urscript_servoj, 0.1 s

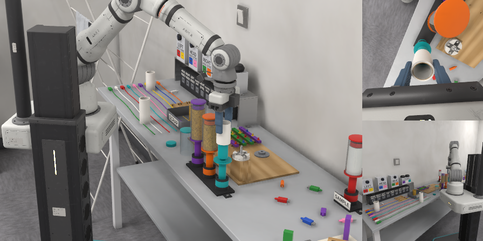R joints 116 39 80 0 61 0, -213 -561 223, 0 0 -100, 90 -43 0, 43. Torso joints 518. Base. Camera -1940 -694 919, 92 14 -36, 15 -99 0
servoj([2.0246, 0.6862, 1.3942, 0.0041, 1.0641, -0.0082])
rq_move(156)
set_torso([0.518])
set_base([0.000, 0.000, 0.0000])

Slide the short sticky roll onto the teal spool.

servoj([2.0254, 0.7098, 1.4163, 0.0044, 1.0188, -0.0093])
rq_move(158)
set_base([0.000, 0.000, 0.0002])
